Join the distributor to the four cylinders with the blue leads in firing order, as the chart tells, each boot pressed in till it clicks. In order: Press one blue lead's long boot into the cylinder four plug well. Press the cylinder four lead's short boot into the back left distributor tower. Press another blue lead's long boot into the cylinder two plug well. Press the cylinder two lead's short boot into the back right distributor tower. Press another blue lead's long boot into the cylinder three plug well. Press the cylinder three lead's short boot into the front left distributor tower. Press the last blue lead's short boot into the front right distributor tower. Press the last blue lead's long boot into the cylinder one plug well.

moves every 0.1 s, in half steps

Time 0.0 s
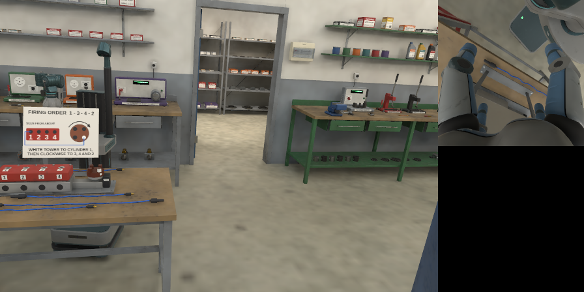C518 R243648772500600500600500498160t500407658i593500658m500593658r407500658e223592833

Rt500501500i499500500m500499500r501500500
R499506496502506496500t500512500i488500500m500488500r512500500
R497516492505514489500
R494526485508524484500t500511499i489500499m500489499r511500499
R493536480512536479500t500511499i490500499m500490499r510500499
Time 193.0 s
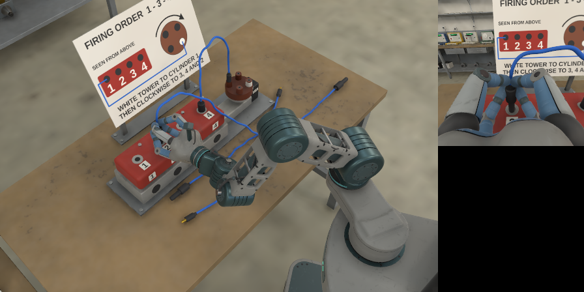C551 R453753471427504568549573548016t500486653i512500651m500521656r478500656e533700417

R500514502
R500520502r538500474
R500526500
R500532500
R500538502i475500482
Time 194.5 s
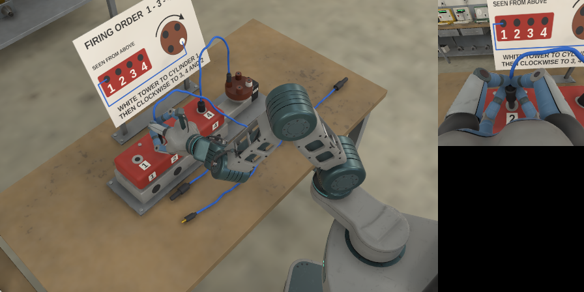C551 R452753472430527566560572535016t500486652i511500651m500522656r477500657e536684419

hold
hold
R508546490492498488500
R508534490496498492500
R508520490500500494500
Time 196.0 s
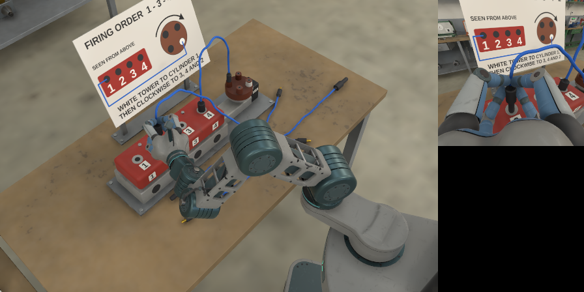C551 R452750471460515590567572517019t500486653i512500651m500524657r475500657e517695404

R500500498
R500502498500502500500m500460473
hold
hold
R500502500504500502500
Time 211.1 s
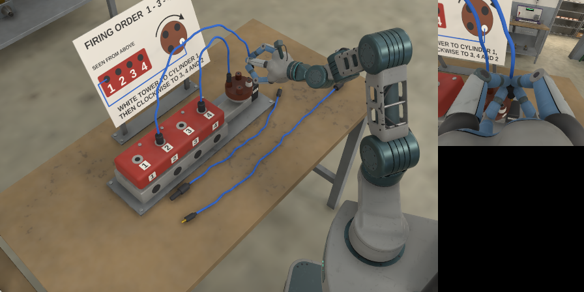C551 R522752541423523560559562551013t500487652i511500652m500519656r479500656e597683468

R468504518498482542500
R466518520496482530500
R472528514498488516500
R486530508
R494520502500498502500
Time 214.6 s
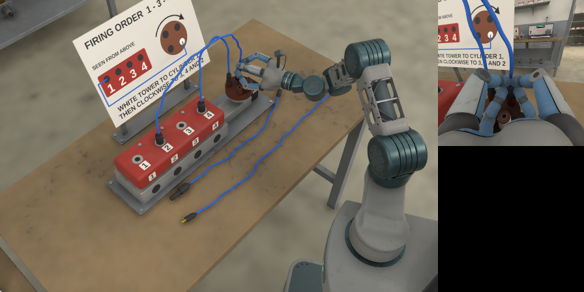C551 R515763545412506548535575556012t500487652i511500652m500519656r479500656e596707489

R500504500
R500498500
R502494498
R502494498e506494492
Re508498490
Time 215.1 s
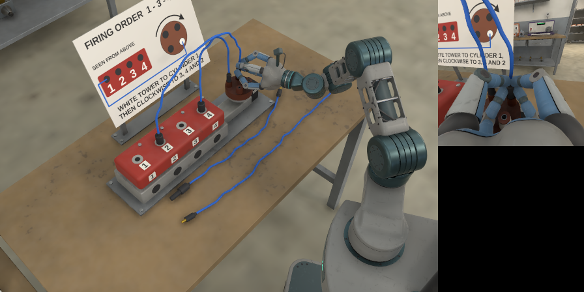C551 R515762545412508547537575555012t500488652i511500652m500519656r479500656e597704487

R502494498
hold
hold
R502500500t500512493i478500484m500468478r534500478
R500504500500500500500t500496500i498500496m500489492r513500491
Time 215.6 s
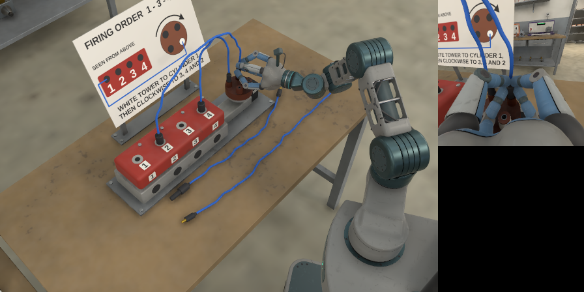C551 R515762545412508547537575555013t500487652i511500652m500519656r479500656e597705487

Rt500478504i523500504m500514500r488500500
Rt500471505i531500506m500524502r478500502
R502502498t500471504i532500505m500526502r476500502
R500494498t500487502i517500503m500517502r480500502
R500488494t500497500i506500500m500506500r485500500
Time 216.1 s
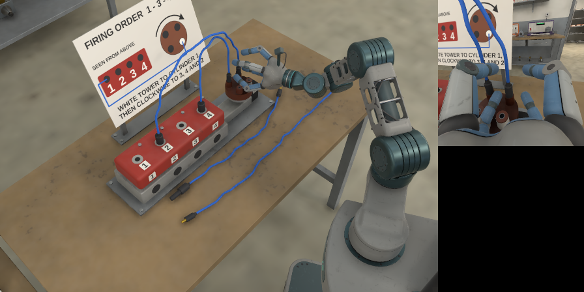C551 R516762546413508548537575555070t500455658i544500658m500544657r458500657e598705487

R502486490t500502500m500500501r488500500
R510482486498500500500m500499500
R518478480m500499500r494500501
R532474476r497500501
R546472474502500496500r505500500
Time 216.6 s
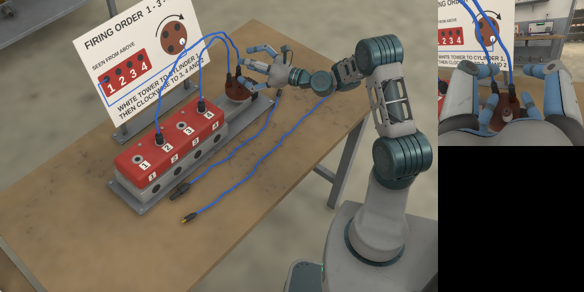C551 R521757542413509548538575555068t500457657i543500657m500544657r449500658e601699483

R546474468516494472500r508500500
R534478462532488448500
R520486454542482432500
R508492448546478426500r502500500
R494498442550474426500
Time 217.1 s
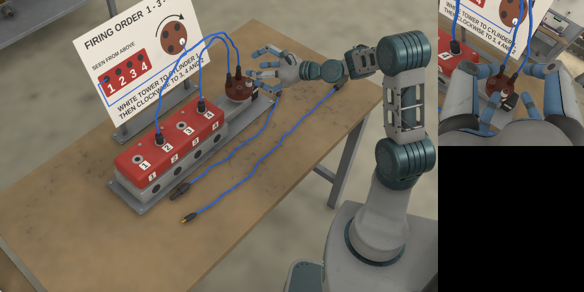C551 R528753530418537544555527579067t500457657i543500657m500544657r456500657e607682464

R480502436552470428500
R470506432552466430500
R468508428552462432500
R468510424552458434500
R466510422552456438500
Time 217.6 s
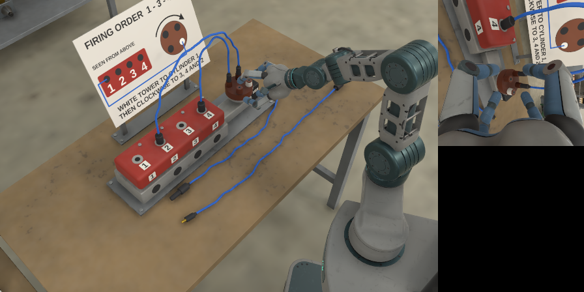C551 R521756511434561544521459589067t500457657i543500657m500544657r457500657e603673442

R464510420552454440500
R464512420552450442500
R460514422552446444500e490498488
R456516424552444446500e478500502
R452520428550442446500e462502504
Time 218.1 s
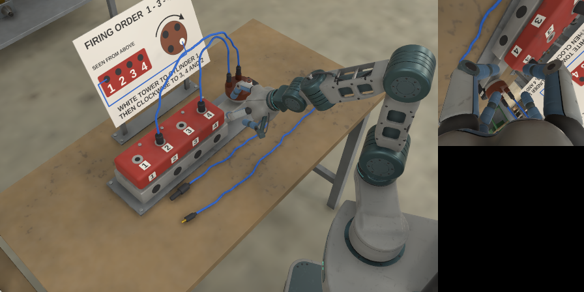C551 R512760491446570547455429553067t500457657i543500657m500544657r457500657e601672436

R446524430546442446500
R444524434542440448500
R446522436540436450500
R448524438538434450500
R448522438534432450500
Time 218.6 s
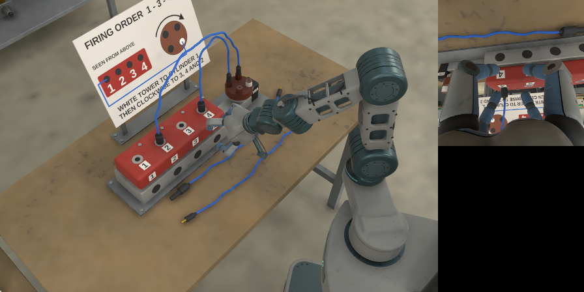C551 R498766474453576546413453488067t500457657i543500657m500544657r457500657e585673435

R450520442528430448500
R454520446524428450500
R456520448520424452500
R456518450518422452500
R458516452512422452500
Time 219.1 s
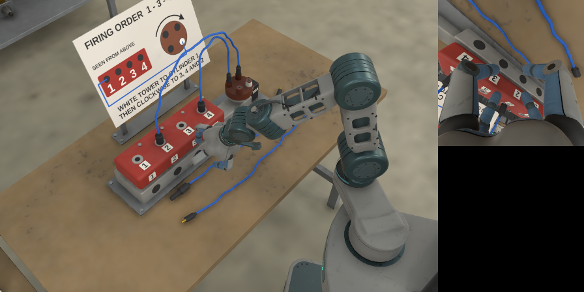C551 R487772460463587533432499426067t500457657i543500657m500544657r457500657e571675433

R460518456508422454500
R460520460504422456500
R460526464502424458500
R462540474500438466500
R468550486500454476500
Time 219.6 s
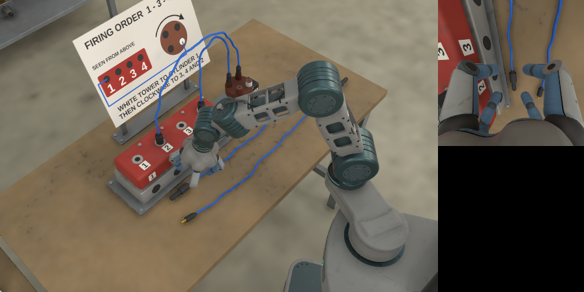C551 R477780450482597517493516402067t500457657i543500657m500544657r457500657e553680433

R478550496500474488500
R486542502
R492524504
R498508502
hold
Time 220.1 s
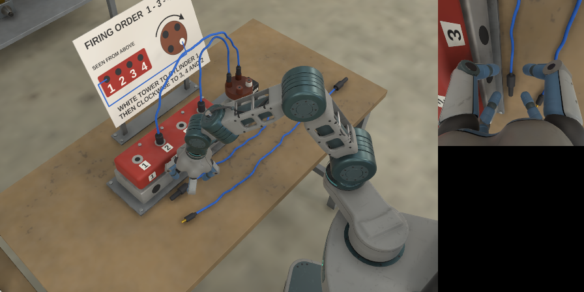C551 R475787451484597516501516401067t500457657i543500657m500544657r457500657e545684433

hold
hold
R498512504t500505500i496500500m500495500r505500500
R496526506500502498500
R494538508t500505500i496500500m500495500r505500500
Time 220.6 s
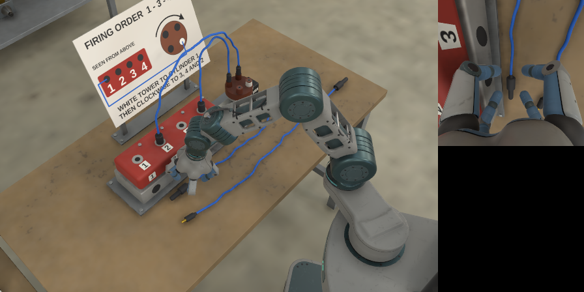C551 R474790451484597516500516401059t500461657i540500657m500540657r461500657e543685433

R494542508t500505500i496500500m500495500r505500500
R496538508i496500500m500496500r504500500
R496530506i496500500m500497500
R496520502t500502499m500497499r503500499
R500512500498502500500t500505498i493500498m500492497r508500497
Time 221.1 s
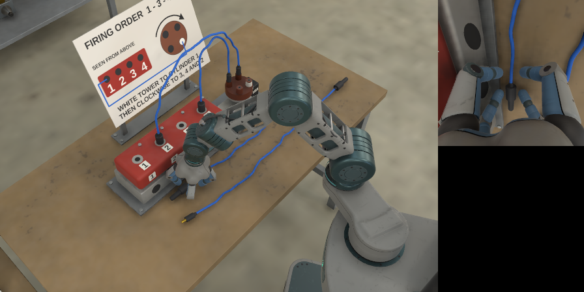C551 R473798453485598516500516401049t500466657i535500657m500534657r466500657e538689434

R500504500494502496500t500499500i499500500m500499500r501500500
R500502500490500490500t500498501i500500501m500502501r498500501
R502500498486500486500
R504502496484500484500m500502501r498500501
R506502496484500486500
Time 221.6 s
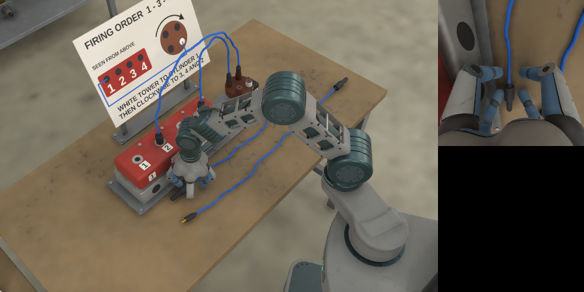C551 R474799452495600505500505400050t500465657i535500658m500535657r466500657e535691437

R506504496488500488500
R506504494492500490500
R504502494
R500502498498500498500
R498500504
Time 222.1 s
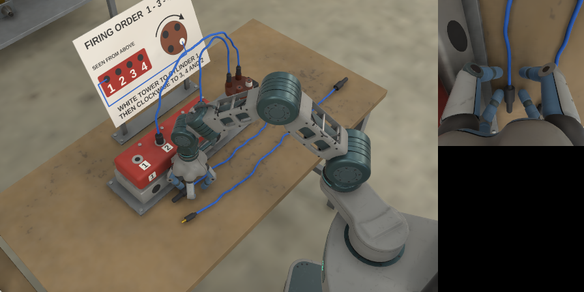C551 R475800451500600500500500400050t500465657i535500658m500535657r465500658e533693439

hold
hold
hold
Rt500509500i490500500m500491500r510500500
Rt500512500i488500500m500488500r512500500
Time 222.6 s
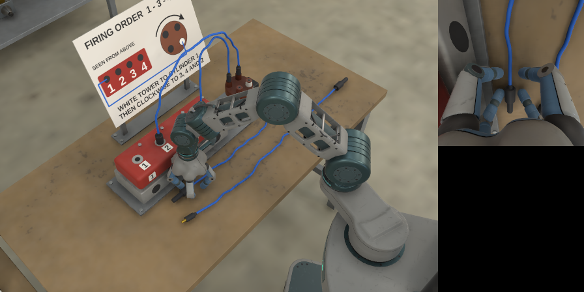C551 R475800451500600500500500400042t500470658i530500658m500531658r469500658e532693439

Rt500512500i487500500m500488500r513500500
Ri493500499m500496499r505500499
Rt500505496i489500494m500487493r514500493
Rt500513491i477500485m500473484r528500483
Rt500520486i467500476m500461474r539500473
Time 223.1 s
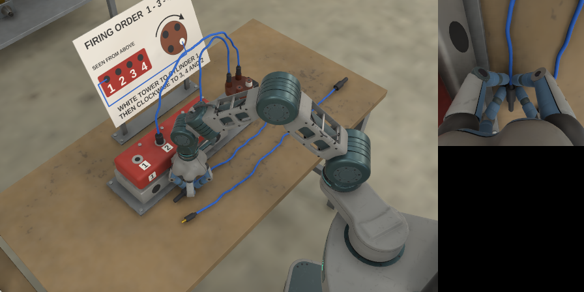C551 R475800451501600500500500400020t500484653i513500652m500523656r476500657e532693439

Rt500521488i469500478m500460474r542500472
Rt500518491i473500481r540500474
Rt500517491m500465477
hold
R500498500i473500480r537500474
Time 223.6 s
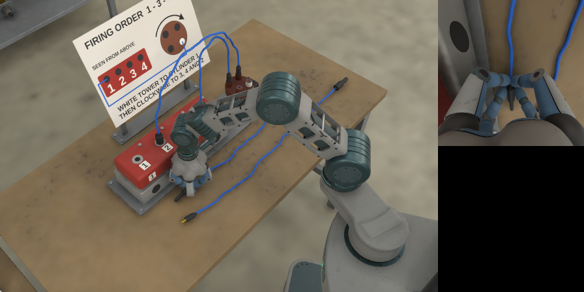C551 R475800451500600500500500400015t500485653i512500652m500519655r479500656e532693439

hold
Rm500465476
hold
hold
hold
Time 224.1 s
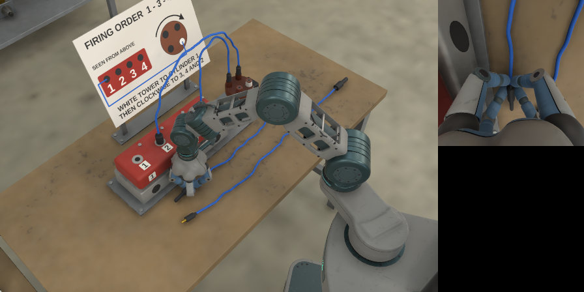C551 R475800451501600500500500400015t500485653i512500652m500519655r479500656e532693439

hold
hold
hold
R500484500498500500500
R502466500498498502500
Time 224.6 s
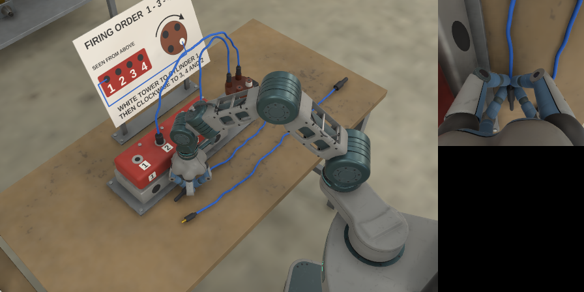C551 R474798451500600499501499400015t500485653i512500652m500519655r479500656e533693439

R502444506506494506500
R504430510516488510500t500517490
R504416516528480516500
R504408522538472520500
R504408528544464518500
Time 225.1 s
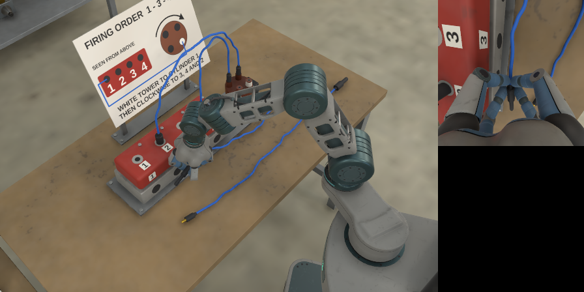C551 R475777456485597520516522404015t500485653i512500652m500519655r479500656e546683434

R504416530548460514500
R502424530552460508500
R502426530554460506500
R500432528554462504500
R500436530556464502500
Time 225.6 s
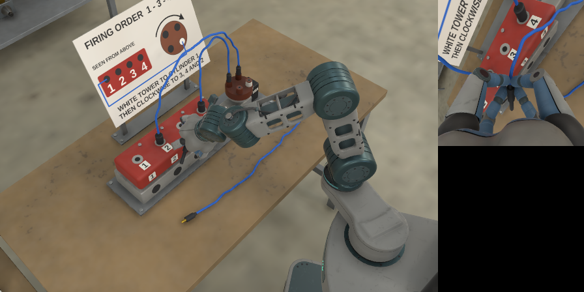C551 R475757465465578552544562435015t500485653i512500652m500519655r479500656e559676427

R500440532558468498500
R498444532560474496500
R494454534562480496500e480512482
R490468538564484494500
R486482542562492490500
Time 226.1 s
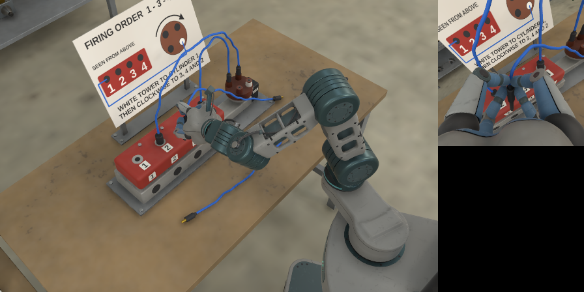C551 R474744475455544577556582486015t500485653i511500652m500519655r479500656e557677423

R480494540558498490500
R478506538554502490500
R482514536548504490500
R484522532540504492500
R486526528530506494500
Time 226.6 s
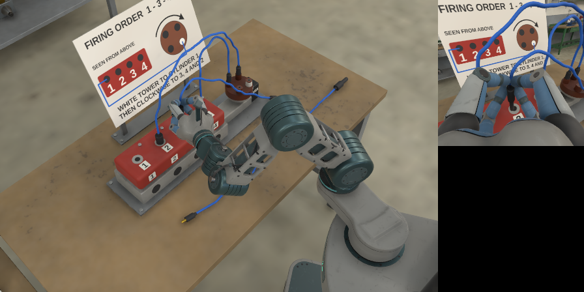C551 R469745485459512590563575519015t500485653i511500652m500519655r479500656e535689417

R492530520518504496500
R496530512
R498520506
hold
hold
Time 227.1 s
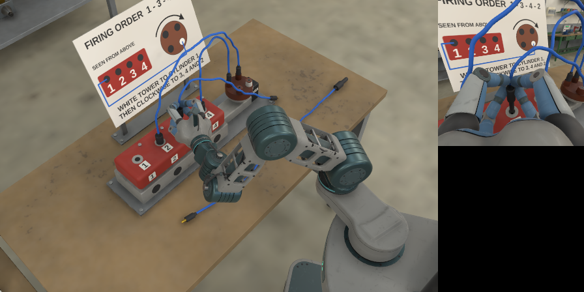C551 R468750487460508591564573522015t500485653i511500652m500520655r479500656e527697416

hold
Rr538500473
hold
hold
hold
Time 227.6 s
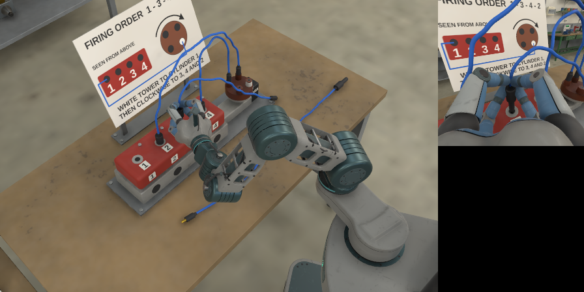C551 R468750487460508591564573522017t500485653i511500652m500521656r477500657e527697416

hold
Rm500463474
hold
R502500498
Rt500518489r541500472
R502504498496500500500
R502506500
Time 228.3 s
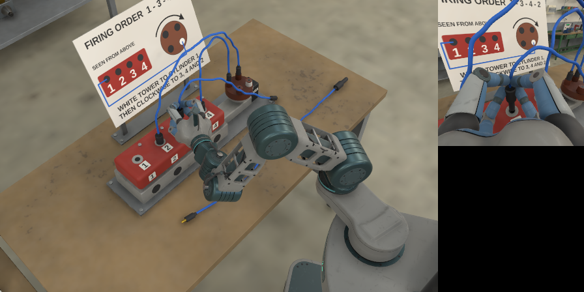C551 R468751487460509591564574521018t500485653i511500652m500522656r476500658e527697416

R502508500498502502500
R500510498r542500471e502508500
R500510496500500500500
R502510498
R500510498m500461473
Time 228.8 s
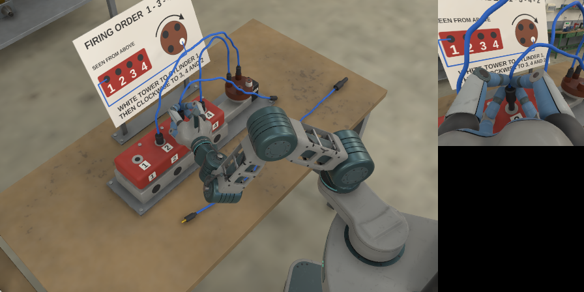C551 R468753487460510591564574520019t500485653i510500652m500523657r475500658e527698417

R500508498
hold
hold
R500500500
hold
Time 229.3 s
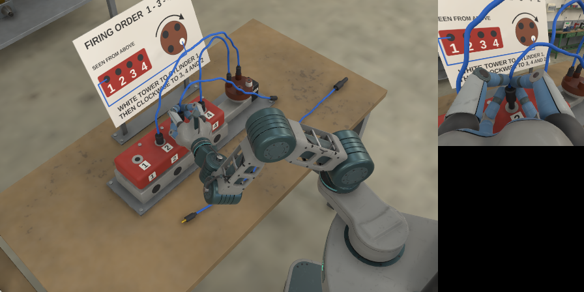C551 R468754487460510591564574520020t500485653i510500652m500524657r474500658e526699416

hold
R500504500
R500510500
R500516500
R500516498
